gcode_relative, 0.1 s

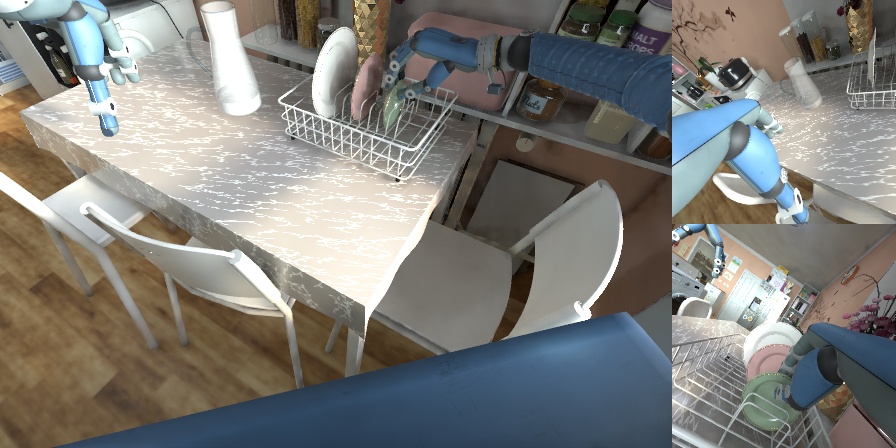R 933 -387 149, 39 43 -81, 55 60 58, 12, tips 27 56 198, 36 95 200, 7 93 200, -22 90 194. L 761 246 294, 0 0 -100, -100 0 0, 154, tips 26 17 196, 37 -167 198, 7 -168 200, -22 -169 194. Camera 98 -20 619, 63 -14 -76, -22 -98 0

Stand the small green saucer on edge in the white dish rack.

T1 G91 G1 X0.0 Y0.0 Z0.0 A0.0 B0.0 C0.0 S29.7
T1 M100 (index) 0.0 -1.0 0.0
T1 M100 (ring) -0.4 3.2 0.3
